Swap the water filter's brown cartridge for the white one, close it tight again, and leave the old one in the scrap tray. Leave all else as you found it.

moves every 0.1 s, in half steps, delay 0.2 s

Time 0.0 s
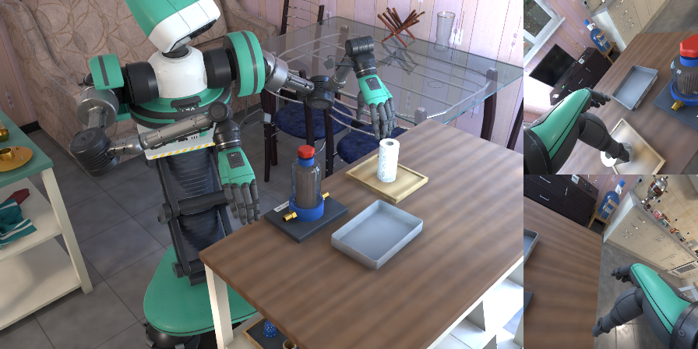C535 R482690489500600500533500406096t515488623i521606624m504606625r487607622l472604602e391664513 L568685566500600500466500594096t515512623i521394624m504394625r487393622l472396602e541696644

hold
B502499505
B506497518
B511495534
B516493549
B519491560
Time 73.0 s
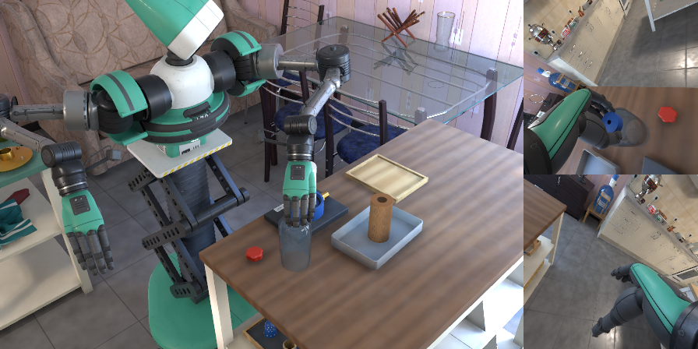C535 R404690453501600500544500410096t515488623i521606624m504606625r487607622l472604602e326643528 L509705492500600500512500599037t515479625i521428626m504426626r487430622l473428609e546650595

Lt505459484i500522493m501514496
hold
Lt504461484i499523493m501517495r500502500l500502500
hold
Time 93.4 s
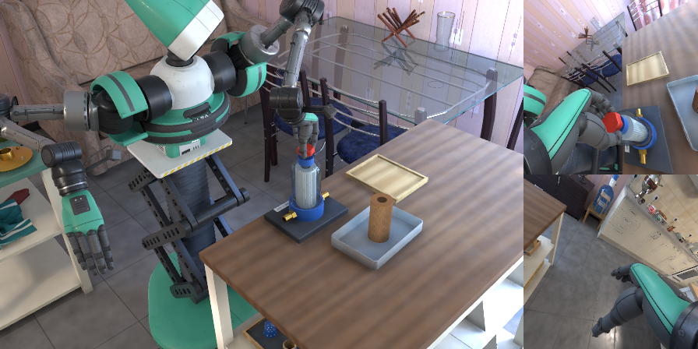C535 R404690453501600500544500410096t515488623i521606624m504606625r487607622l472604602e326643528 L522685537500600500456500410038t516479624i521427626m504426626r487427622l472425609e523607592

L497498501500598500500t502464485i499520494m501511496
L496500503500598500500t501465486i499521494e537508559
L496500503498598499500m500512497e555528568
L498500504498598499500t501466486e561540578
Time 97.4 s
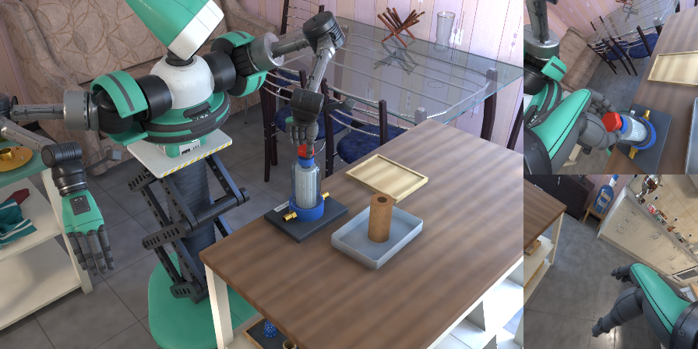C535 R404690453501600500544500410096t515488623i521606624m504606625r487607622l472604602e326643528 L523685538500600500507500400037t514478624i522428625m504425625r487429622l472427610e537626592

L499498506500392500500t501504500i500494500m500495500r500494500l500494500
L499498506499388502500t502509500i500492500m500493500r500492500l500493500
L497498505499388502500t501507500i500495500m500496500l500494500
L496498503501388503500t500504500m500499500e537538586
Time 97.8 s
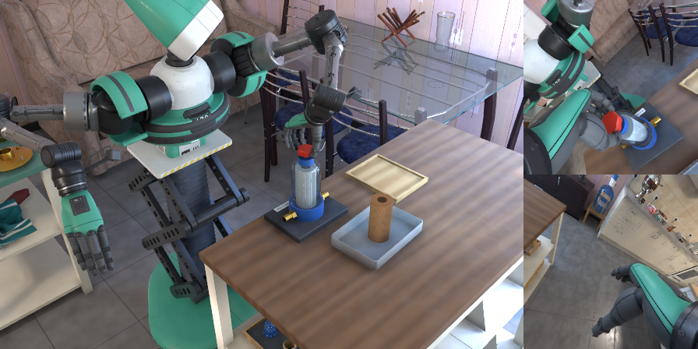C535 R404690453501600500544500410096t515488623i521606624m504606625r487607622l472604602e326643528 L522686538501600500562499421044t514481624i521424625m504421625r487424622l472422610e541627598

L497498501501388503500e533542599
L497500501499388502500m500501500
L496498500500388500500
L496498500500388500500e496504601
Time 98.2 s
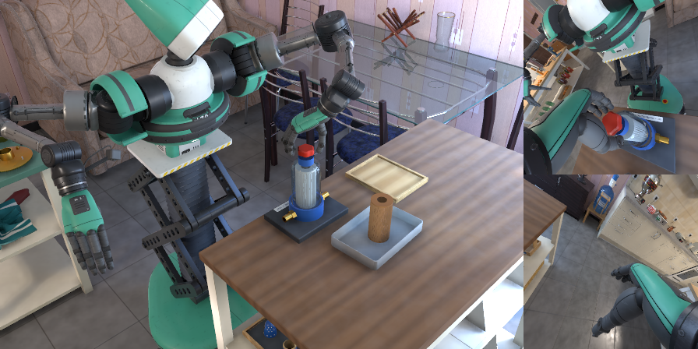C535 R404690453501600500544500410096t515488623i521606624m504606625r487607622l472604602e326643528 L521686539500600500600500502055t515488624i521419625m504418625r487418622l472416610e548634621

L496498500497390501500
L494498499497394501500e484494577
L495498497499402502500
L497498496499410502500
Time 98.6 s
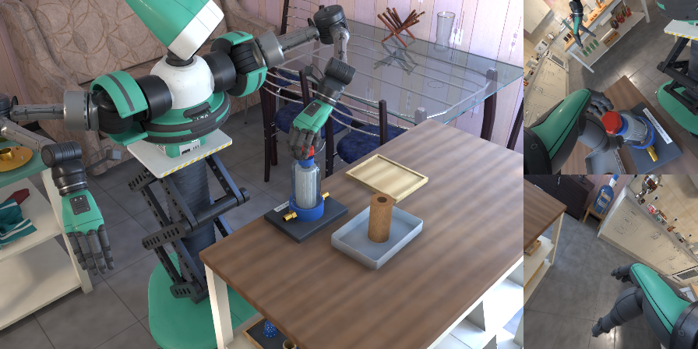C535 R404690453501600500544500410096t515488623i521606624m504606625r487607622l472604602e326643528 L521686539501600501574499568055t515488624i521419625m504418625r487418622l472416610e547634636

L497500496498412499500e490490520
L499500497498414499500e498498504
L500498496498414499500e507504481
L500498496501408498500
